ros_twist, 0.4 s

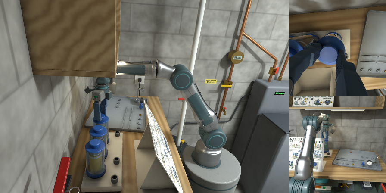R 574 280 190, 0 0 -100, 14 -99 0, 42. Base. Camera 51 1014 720, 34 -84 -42, -91 -40 7

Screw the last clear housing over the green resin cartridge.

twist: {linear: {x: -0.012, y: 0.000, z: -0.001}, angular: {x: 0.00, y: 0.01, z: -0.52}}
gripper: {position: 0.031}
cmd_vel: {linear: {x: 0.000, y: 0.000}, angular: {z: 0.000}}
